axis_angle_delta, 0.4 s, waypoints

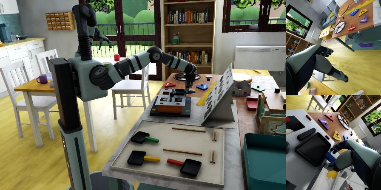R 643 -218 948, -6 5 -100, 69 72 -1, 42, tips 12 12 104, 20 66 105, 6 66 105, -9 33 55. L 346 423 1200, 0 0 -100, -100 0 0, 81, tips 13 10 103, 18 -89 104, 3 -89 105, -11 -90 102. Base. Camera -368 -1379 1518, 46 81 -36, 86 -51 -5

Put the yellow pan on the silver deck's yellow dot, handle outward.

right position: -1.7 -1.8 3.2; rotation: -0.07 0.04 -1.00 6.8; gripper: 4.2; thumb: 0.0 0.0 0.0; index: 0.0 0.0 0.0; middle: 0.0 0.0 0.0; ring: 0.0 0.1 0.0
left position: 0.0 0.0 0.0; rotation: 0.11 -0.99 0.02 0.1
base: 0.0 0.0 0.0
